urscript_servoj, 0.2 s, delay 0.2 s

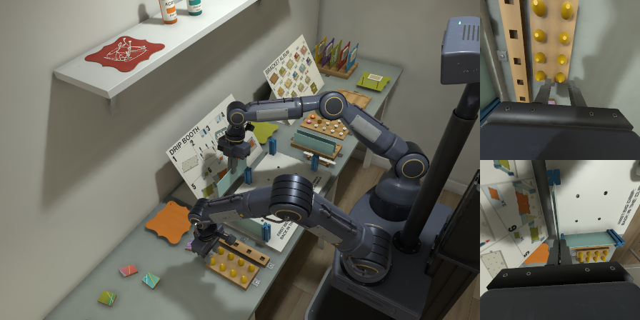R joints -24 64 17 39 -20 81 -54, 591 110 164, 0 26 -97, -100 0 0, 2. L joints 13 33 -8 86 -18 55 -10, 498 385 51, 0 0 -100, 0 100 0, 34. Torso joints 470. Base. Camera 12 834 1097, 43 -58 -69, -83 -55 -6
servoj([-0.4183, 1.1222, 0.3031, 0.6822, -0.3508, 1.4133, -0.9441]) # right
rq_move(251) # right
servoj([0.2298, 0.5819, -0.1364, 1.4943, -0.3106, 0.9658, -0.1717]) # left
rq_move(175) # left
set_torso([0.470])
set_base([0.000, 0.000, 0.0000])

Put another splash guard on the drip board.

servoj([-0.4085, 1.1227, 0.2986, 0.7224, -0.3574, 1.3757, -0.9510]) # right
rq_move(255) # right
set_base([0.000, 0.000, 0.0002])
